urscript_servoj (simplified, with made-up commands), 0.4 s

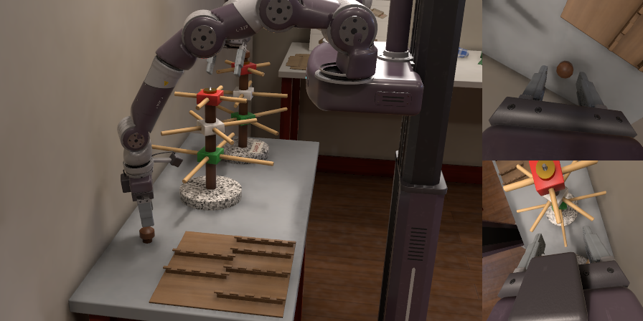R joints 14 23 23 113 55 38 -144, 400 -159 331, 8 50 -86, 99 -17 -1, 72. L joints 13 75 22 54 17 34 -9, 508 250 73, -4 -18 -98, -32 93 -16, 54. Torso joints 872. Base. Camera 70 1538 763, 15 -91 -38, -99 -17 1
right: servoj([0.2525, 0.3956, 0.3972, 1.9761, 0.9589, 0.6693, -2.5061])
right: rq_move(59)
left: servoj([0.2203, 1.3165, 0.3894, 0.9402, 0.3033, 0.5943, -0.1569])
left: rq_move(108)
set_torso([0.872])
set_base([0.000, 0.000, 0.0000])

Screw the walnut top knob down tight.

left: servoj([0.1244, 1.3095, 0.4166, 0.9542, -0.0038, 0.4616, -0.2160])
